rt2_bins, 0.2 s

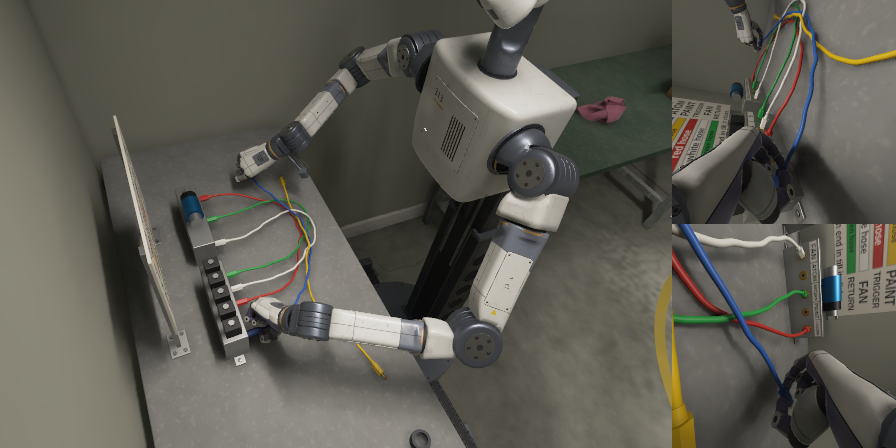R 485 -406 30, 25 -59 -77, 92 39 0, 2, tips 18 34 106, 19 58 107, 6 44 65, -10 40 59, -21 40 53. L 608 123 35, 55 1 -84, -2 100 0, 0, tips 18 -37 105, 19 -54 107, 7 -45 62, -10 -42 56, -22 -42 50. Base. Camera 716 612 1026, -32 -56 -76, -91 40 9

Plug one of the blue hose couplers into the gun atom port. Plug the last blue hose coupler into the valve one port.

0 128 128 128 128 128 128 255 128 128 128 128 128 128 128 128 128 128 128 128 128 128 128 128 128 128 128 128 128 255 128 128 128 128 128 128 128 128 128 128 128 128 128 128 128 128 128 128
